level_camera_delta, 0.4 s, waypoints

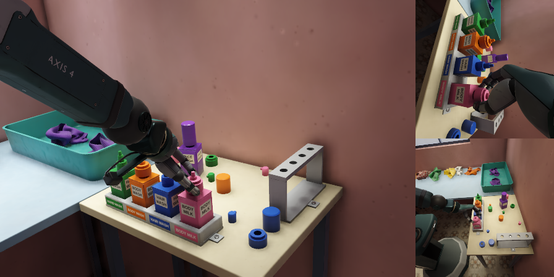R -58 355 689, 54 84 9, -16 0 99, 34, tips 15 22 124, 24 71 126, 6 72 126. Base. Camera 1269, -3 35 93, 100 7 0

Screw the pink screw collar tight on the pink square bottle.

R500500500500525525482t500507499i500493499m500496499 B500500500
